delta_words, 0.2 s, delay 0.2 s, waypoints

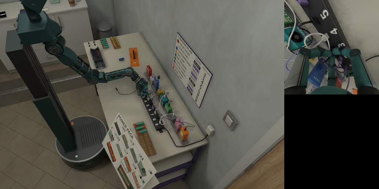R 49 1235 1034, 34 94 3, -71 24 67, 3, tips 0 -9 137, 10 6 146, -7 4 137. Base. Camera 1298, 1 77 64, 100 -1 0

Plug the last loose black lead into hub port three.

R left 1 tipaway 0 open 20t500490499i507504489m490505499 B500500500
